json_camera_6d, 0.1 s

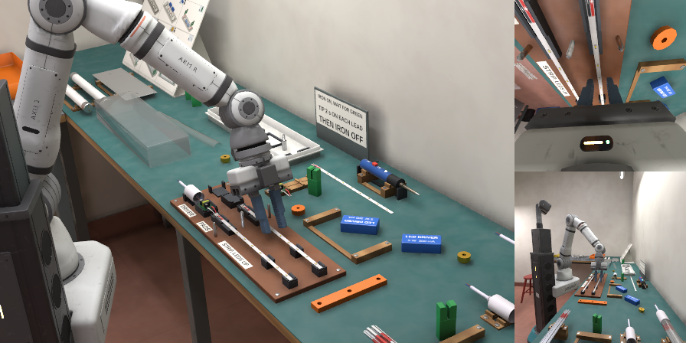R 30 100 1459, 27 96 9, 87 -28 41, 24. Base. Camera 761, -8 -90 -43
{"arm": {"position": [0.030, 0.100, 1.459], "rotation": [-0.420, 0.031, 0.907, 0.867, -0.281, 0.411], "gripper": 0.024}, "base": [0.000, 0.000, 0.000]}

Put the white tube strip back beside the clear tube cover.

{"arm": {"position": [0.031, 0.100, 1.459], "rotation": [-0.420, 0.031, 0.907, 0.867, -0.280, 0.411], "gripper": 0.000}, "base": [0.000, 0.000, 0.000]}
